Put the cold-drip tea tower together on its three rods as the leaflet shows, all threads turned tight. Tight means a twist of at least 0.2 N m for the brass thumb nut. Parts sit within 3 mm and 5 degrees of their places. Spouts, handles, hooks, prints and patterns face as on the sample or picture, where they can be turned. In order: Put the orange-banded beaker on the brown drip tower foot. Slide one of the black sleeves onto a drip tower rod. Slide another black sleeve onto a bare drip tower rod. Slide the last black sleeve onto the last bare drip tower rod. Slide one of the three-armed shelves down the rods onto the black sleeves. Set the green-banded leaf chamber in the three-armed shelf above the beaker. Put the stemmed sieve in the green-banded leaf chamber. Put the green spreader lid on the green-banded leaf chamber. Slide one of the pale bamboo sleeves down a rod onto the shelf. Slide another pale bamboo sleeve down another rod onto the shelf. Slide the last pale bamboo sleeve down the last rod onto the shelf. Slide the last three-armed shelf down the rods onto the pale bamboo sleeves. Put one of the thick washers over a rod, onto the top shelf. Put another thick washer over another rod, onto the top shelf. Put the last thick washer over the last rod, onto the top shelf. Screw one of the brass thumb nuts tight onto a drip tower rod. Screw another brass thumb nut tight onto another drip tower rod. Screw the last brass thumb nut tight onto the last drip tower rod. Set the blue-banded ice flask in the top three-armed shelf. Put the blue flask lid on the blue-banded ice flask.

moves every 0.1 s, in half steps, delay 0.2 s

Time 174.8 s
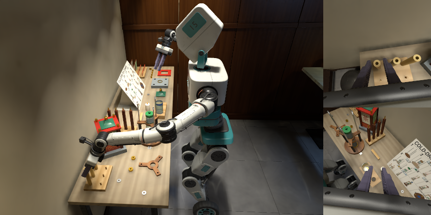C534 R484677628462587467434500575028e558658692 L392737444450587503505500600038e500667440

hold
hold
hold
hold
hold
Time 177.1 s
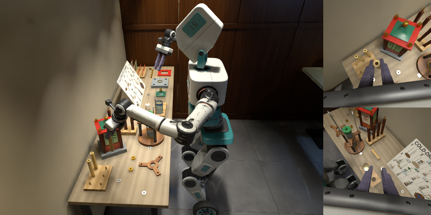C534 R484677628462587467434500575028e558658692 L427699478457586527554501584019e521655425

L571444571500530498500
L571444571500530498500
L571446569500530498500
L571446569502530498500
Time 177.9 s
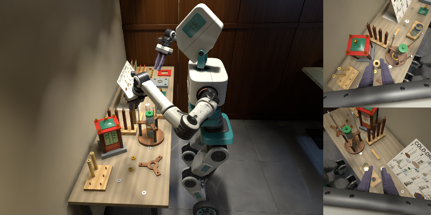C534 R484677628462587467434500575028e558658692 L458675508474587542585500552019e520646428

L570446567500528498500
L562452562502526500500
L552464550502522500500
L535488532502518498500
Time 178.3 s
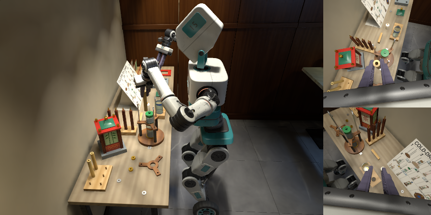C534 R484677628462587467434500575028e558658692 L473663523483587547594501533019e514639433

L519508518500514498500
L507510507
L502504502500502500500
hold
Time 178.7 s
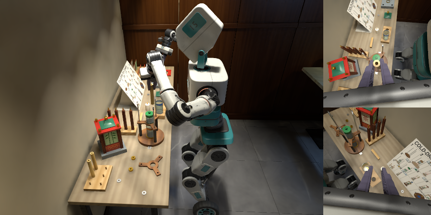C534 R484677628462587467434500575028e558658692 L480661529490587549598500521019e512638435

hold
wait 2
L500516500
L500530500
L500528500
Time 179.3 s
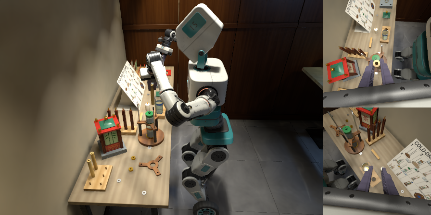C534 R484677628462587467434500575028e558658692 L480661529490587549598500521019e512639435

L500518500
L500514500
L500512500
hold
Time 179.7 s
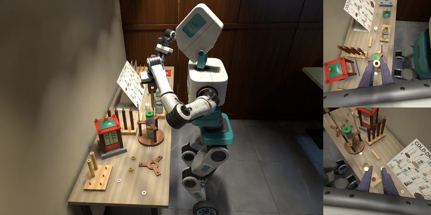C534 R484677628462587467434500575028e558658692 L480667529490587549598500521019e513641434

L500502500
hold
hold
L500518500
L500538500e510512488
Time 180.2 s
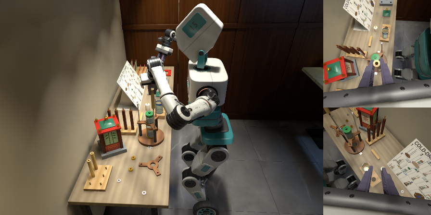C534 R484677628462587467434500575028e558658692 L480668529490587549598500521019e513642433

L500552498
L500558500
L500560500
L500560500
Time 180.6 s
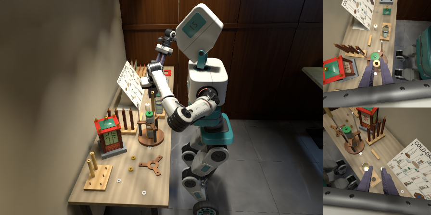C534 R484677628462587467434500575028e558658692 L480677529490587549598500521019e515646431

L500560500
L500560500
L500558500
L500558500
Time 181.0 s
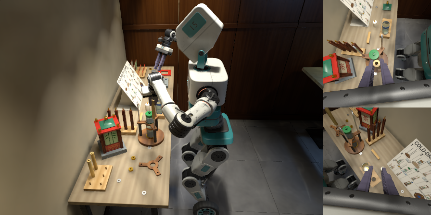C534 R484677628462587467434500575028e558658692 L480690529490587549598500521019e516651429

L500556498e507514493
L500552498
L500538500
L500522500
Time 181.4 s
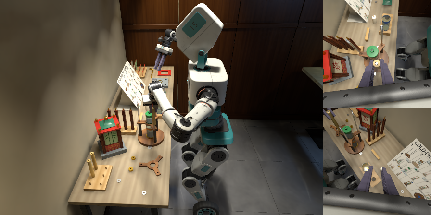C534 R484677628462587467434500575028e558657692 L480703529490587549598500521019e517655428

L500508500
hold
hold
L500500500500500500500
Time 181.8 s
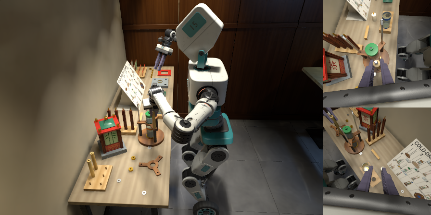C534 R484677628462587467434500575028e558657692 L480707529489587549598500521019e517656427

hold
hold
hold
L500500500500500500515
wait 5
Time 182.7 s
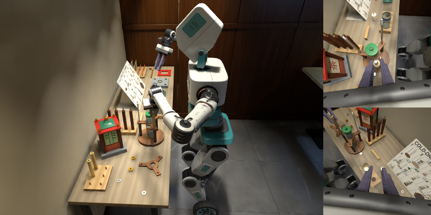C534 R484677628462587467434500575028e558657692 L480707529489587549598500521034e517656427

hold
L501490494
L503478484
L504462476
L505452472
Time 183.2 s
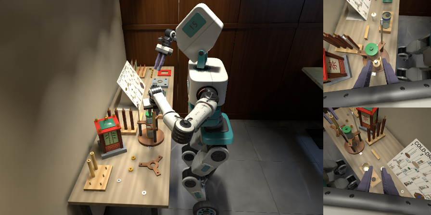C534 R484677628462587467434500575028e558657692 L480705528490587549598500521034e519655427

L504456474500498500500
L502464478500494500500
L493470472500484500500
L478472462498474498504
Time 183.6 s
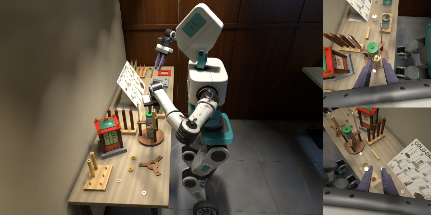C534 R484677628462587467434500575028e558657692 L481696523489586549598500522034e523654424

L453490455500468498500
L427516453500464500500
L416532449500462500500
L414536448500462500500
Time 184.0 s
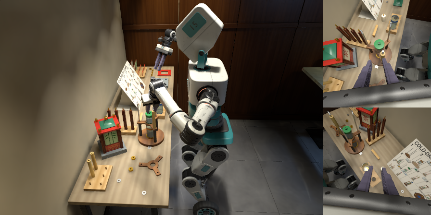C534 R484677628462587467434500575028e558657692 L474692514480586546591500541034e527655423

L412538448500462502500e495500503
L409536450498462502500e489502502
L411536450498460502500e480502509
L411538450500460502500
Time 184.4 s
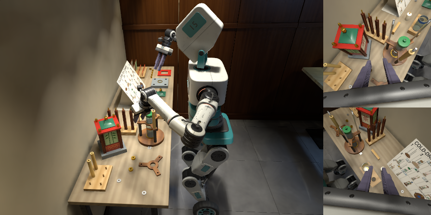C534 R484677628462587467434500575028e558657692 L455700503468587538576499565038e526657423

L410536448500462502500
L412538448500462500500
L411536450500462502500
L411536450500462502500
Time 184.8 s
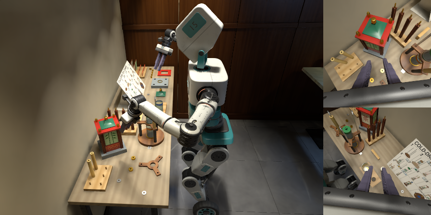C534 R484677628462587467434500575028e558658692 L435708491458587527554499584038e520658426

L411538450500462502500
L411536450498462502500
L419534453498464502500e454502533
L430528459500468502500e460498532
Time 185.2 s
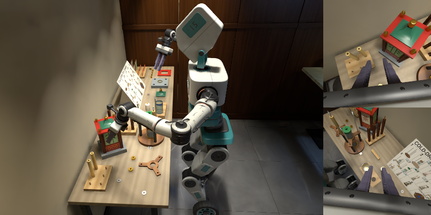C534 R484677628462587467434500575028e558658692 L416717480452587514528499596038e511659431

L448520471500478502500
L466512484500486502500
L483504493
hold
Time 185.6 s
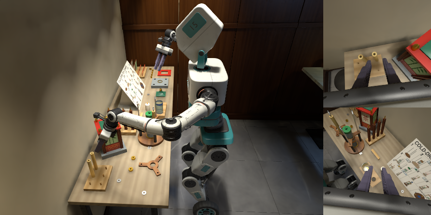C534 R484677628462587467434500575028e558658692 L403722472451587504507500600038e504659437

hold
L491514503
L483530503500498500500
L477544502
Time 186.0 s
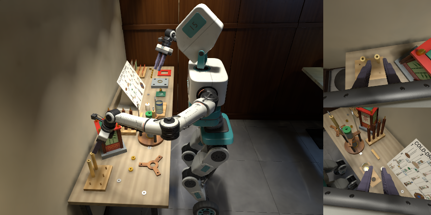C534 R484677628462587467434500575028e558658692 L402723471450586503506500600038e503660438

L473546501
L473546501
L475540502
L484526501
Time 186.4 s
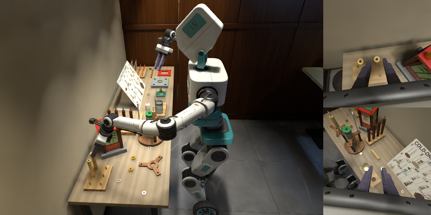C534 R484677628462587467434500575028e558658692 L396732472450587503505500600038e498664442

L494512501
hold
L500500500
hold
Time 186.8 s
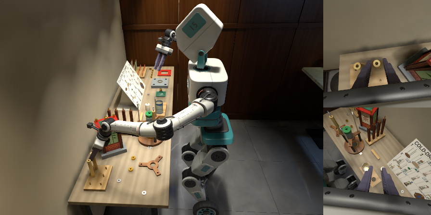C534 R484677628462587467434500575028e558658692 L393737472450587503505500600038e497666444

L500500500498500500471
hold
hold
hold
hold
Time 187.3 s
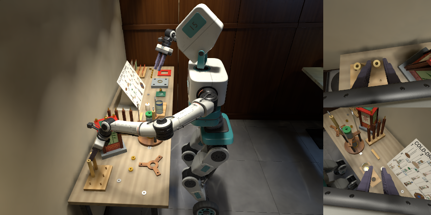C534 R484677628462587467434500575028e558658692 L393737472450587502505501600027e496666444

hold
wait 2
L500482500
L500464500
L500444500500502500500
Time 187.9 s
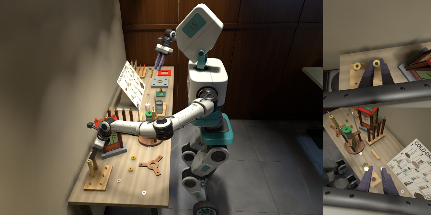C534 R484677628462587467434500575028e558658692 L393736472450587502505501600019e497665444

L500430500500504500500
L500410500500508500500
L502398502500510498500
L505394505500510498500
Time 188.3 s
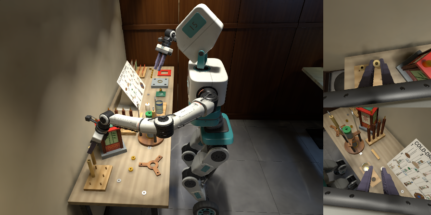C534 R484677628462587467434500575028e558658692 L393720472450586504508501600019e498660443

L510396512500512500500
L519398522500514500500e506456501
L527402533500514500500
L536412547500514500500
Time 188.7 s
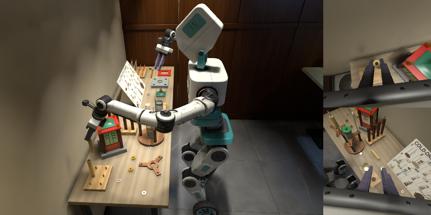C534 R484677628462587467434500575028e558657692 L396697475451587508517500598019e499651443

L545424555500514500500
L554436564500512500500
L559446571500512498500
L562458578500512498500
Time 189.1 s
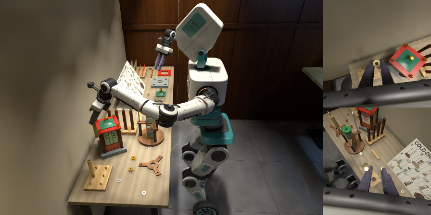C534 R484677628462587467434500575028e558657692 L405680486451586513527501596019e501645443

L565466580500512498500
L567472581500512498500
L567472581502512500500e503476509
L567474581502512500500e502472513
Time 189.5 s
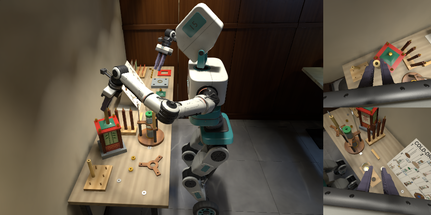C534 R484677628462587467434500575028e558657692 L420672504453587517536501593019e502640443

L567472581500512498500
L567472581500512498500
L567472581500512500500
L567472581500512500500
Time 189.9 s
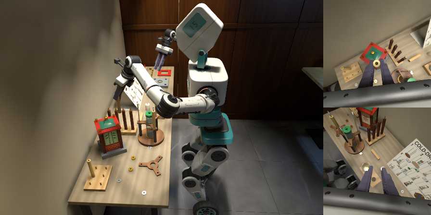C534 R484677628462587467434500575028e558657692 L434666521455587521544501590019e501634447

L565472580500512498500
L560476573500510498500
L552482564502510500500
L537498543502508500500
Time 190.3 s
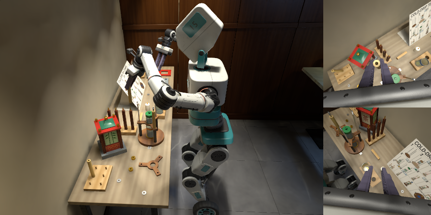C534 R484677628462587467434500575028e558657692 L448660539457587525551501586019e499628455

L520514524500506498500
L507514509
L502508502
hold
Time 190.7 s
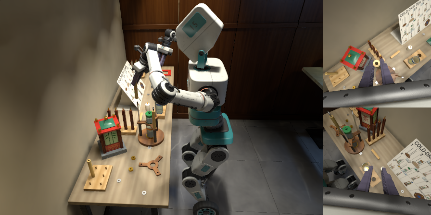C534 R484677628462587467434500575028e558657692 L454661545458587527555500584019e498627458

hold
hold
L500516500
L500530500e501506492
L498526500
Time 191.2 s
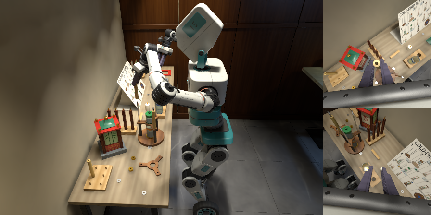C534 R484677628462587467434500575028e558657692 L454662545458587527555500584019e497628457

L500516500
L500514500
L500512500
L500508500
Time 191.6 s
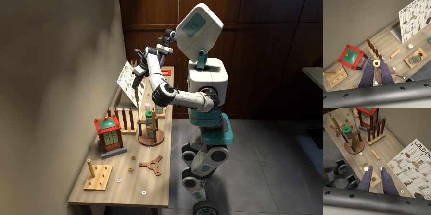C534 R484677628462587467434500575028e558657692 L454667545458587527555500584019e497629456

hold
hold
hold
L500520500
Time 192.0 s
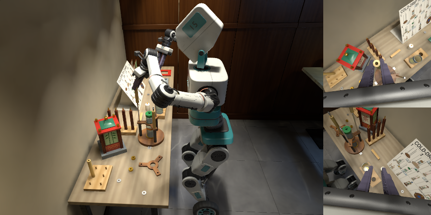C534 R484677628462587467434500575028e558657692 L454668545458587527555500584019e497629456

L500540500
L500552500
L500556500
L500560500
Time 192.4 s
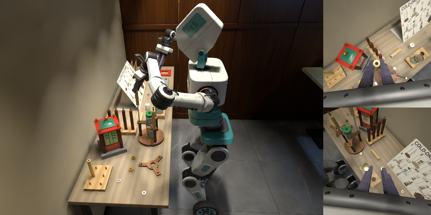C534 R484677628462587467434500575028e558657692 L454676545458587527555500584019e496632455

L500560500
L500558500
L500560500
L500560500e495520493
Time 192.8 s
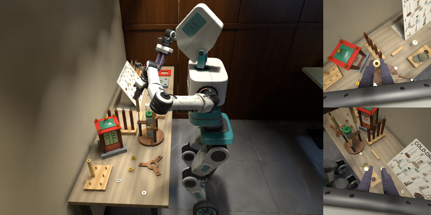C534 R484677628462587467434500575028e558657692 L454689545458587527555500584019e495638453

L500558500
L500556500
L500552500
L500538500
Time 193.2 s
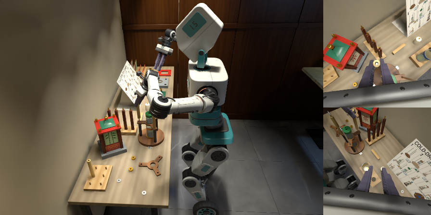C534 R484677628462587467434500575028e558657692 L454702545458587527555500584019e493643453

L500522500
hold
L500506500500500500500
hold
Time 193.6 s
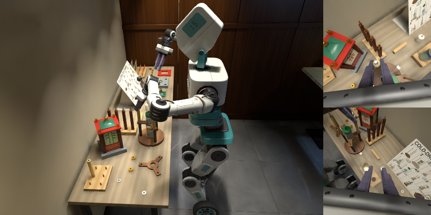C534 R484677628462587467434500575028e558657692 L454707545458587527555500584019e493646452

hold
L500500500
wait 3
L500500500500500500515
hold
hold
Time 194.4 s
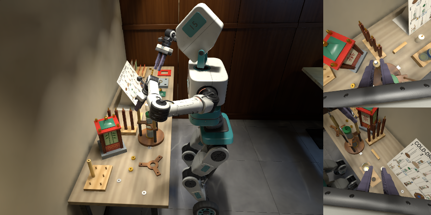C534 R484677628462587467434500575028e558657692 L454707545458587527555500584019e493646452

hold
hold
L505492497
L512478492
L519462487
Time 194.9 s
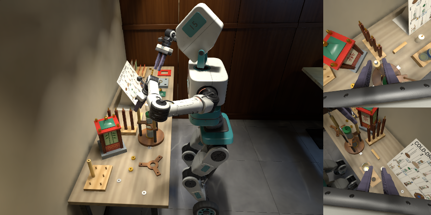C534 R484677628462587467434500575028e558657692 L454707545458587527555500584034e493646452

L523452484
L523456486
L516464489
L508470477500498500500
